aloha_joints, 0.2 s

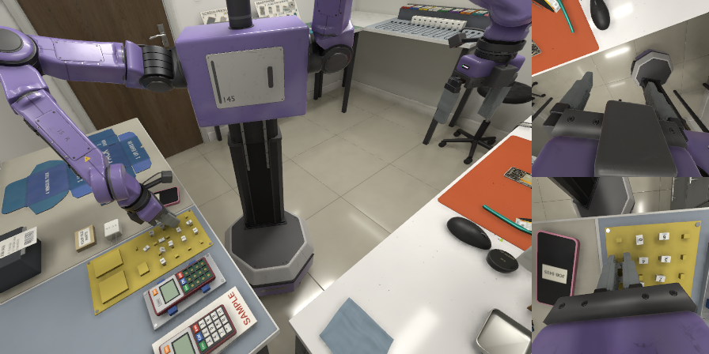R joints 138 59 11 124 104 55 -111, 344 -263 20, -20 28 -94, 81 59 0, 14. L joints 157 -14 -53 117 51 -74 -43, 349 472 257, 0 0 -100, 0 -100 0, 94. Torso joints 778. Base. Camera 807 -6 559, -74 3 -67, 11 99 -7
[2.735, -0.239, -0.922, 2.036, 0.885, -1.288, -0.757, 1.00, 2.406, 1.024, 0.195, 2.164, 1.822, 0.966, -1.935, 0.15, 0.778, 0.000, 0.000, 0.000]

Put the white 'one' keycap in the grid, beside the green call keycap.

[2.736, -0.239, -0.922, 2.037, 0.885, -1.287, -0.758, 1.00, 2.490, 1.035, 0.174, 2.185, 1.829, 1.024, -1.950, 0.09, 0.778, 0.000, 0.000, 0.000]
